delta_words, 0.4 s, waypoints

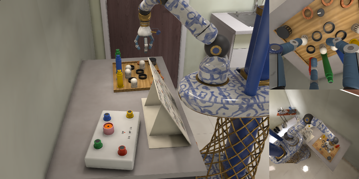R 48 573 1469, 0 100 -1, -82 -1 -58, 64, tips 0 -40 147, 35 20 147, -35 20 147. Base. Camera 1552, -2 51 86, 100 3 0

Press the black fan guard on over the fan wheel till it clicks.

R right 46 down 46 away 105 tipaway 1 ccw 1 open 1t500500500i499500500m499500500 B500500500
